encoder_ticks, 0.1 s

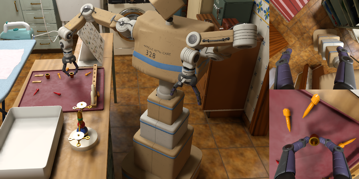R joints 47 101 -77 88 -59 9 -70, 167 -658 837, 0 0 -100, -87 50 0, 23, tips 0 -20 146, 0 20 146. L joints 139 36 -111 140 -65 30 -76, 261 227 1041, 0 0 -100, 0 -100 0, 126, tips 0 75 146, 0 -74 147. Torso joints 501. Base. Camera 1329 634 1894, -68 -45 -58, -54 84 -1
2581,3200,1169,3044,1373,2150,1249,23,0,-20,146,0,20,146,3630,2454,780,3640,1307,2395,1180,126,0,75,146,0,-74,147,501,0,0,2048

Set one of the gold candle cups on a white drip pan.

2587,3201,1238,3032,1296,2152,1211,8,0,-4,139,0,-3,137,3630,2455,779,3640,1307,2394,1180,126,0,75,146,0,-74,147,501,0,0,2048
